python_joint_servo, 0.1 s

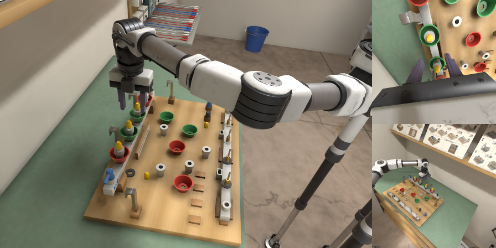R joints -39 98 91 77 82 91 52, 844 8 168, 0 0 -100, -100 0 0, 50. Torso joints 648. Base. Camera 638 628 652, 5 -77 -64, -99 -14 9
arm.servo_j([-0.687, 1.713, 1.583, 1.342, 1.431, 1.593, 0.915])
arm.gripper.move(0.050)
torso.move(0.648)
base.move(0.000, 0.000, 0.000)

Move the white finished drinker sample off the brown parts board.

arm.servo_j([-0.689, 1.707, 1.588, 1.347, 1.436, 1.586, 0.914])
